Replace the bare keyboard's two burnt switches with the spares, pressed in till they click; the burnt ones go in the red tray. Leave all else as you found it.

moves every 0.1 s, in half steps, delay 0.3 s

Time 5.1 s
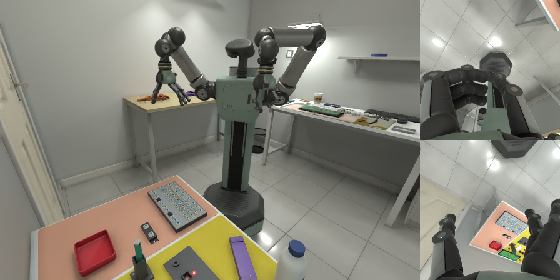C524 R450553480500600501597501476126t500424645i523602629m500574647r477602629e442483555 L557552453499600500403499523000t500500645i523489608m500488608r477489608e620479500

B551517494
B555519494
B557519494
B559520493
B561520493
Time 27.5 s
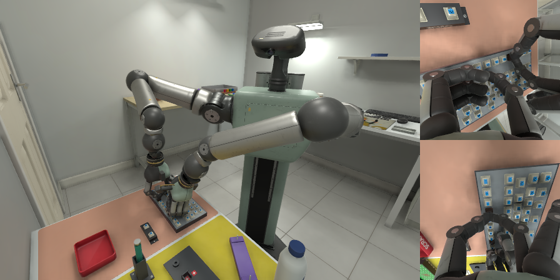C524 R454628400500600500578500563000t500493640i523603629m500503641r477602629e425528461 L466628390456586526468458585000t500500644i523489608m500488608r477490608e563533350

R500494500r500501499e502496501
R500494500i500500499e501498503 Lt500498502r500498502
R498496499e501498503
R498496499i500501499r500502498e501498503
R500494500e501498503 L505534496r500498502
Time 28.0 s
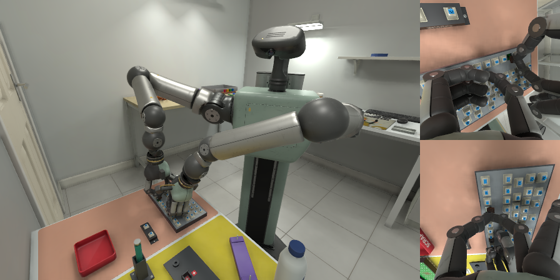C524 R454626401500600500578500563000t500494640i523603629m500504641r477602629e426525461 L466628390456586526468458585000t500501644i523489608m500488608r477490607e563533350

R500494500r500503497 L504530498
R501494498 L504522498
R501494498 L503516499
R502492501 L502508501
R502492501 L502504501
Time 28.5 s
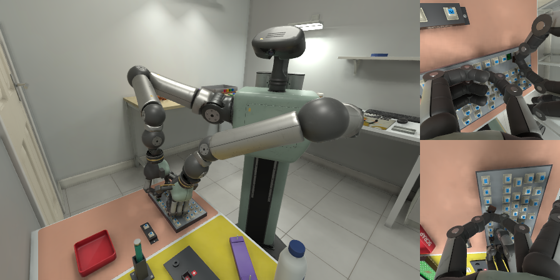C524 R454625401500600500578500563000t500494640i523604628m500505642r477603629e426524461 L466628390456586526468458585000t500500645i523489608m500488608r477489608e563533350

R502494501 L502500501r500500499
Lr500501499
hold
Lt500501500
hold
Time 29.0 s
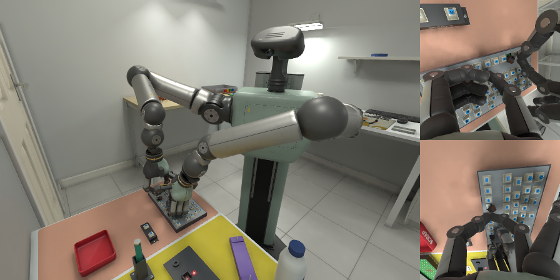C524 R454624400500600500578500563000t500494640i523604628m500505642r477603629e426524462 L466628390457587526467459585000t500499646i523489608m500488608r477488609e563532350

Rt500511494m500483489
Rt500500501m500491496 Lt500501500
Rt500476510m500517508r500501499 Lt500501500
Rt500447509i500499501m500547511r500500499
Rt500437503m500565505r500499500 Lt500501499
Rm500553498r500501499
Rt500471494m500530493
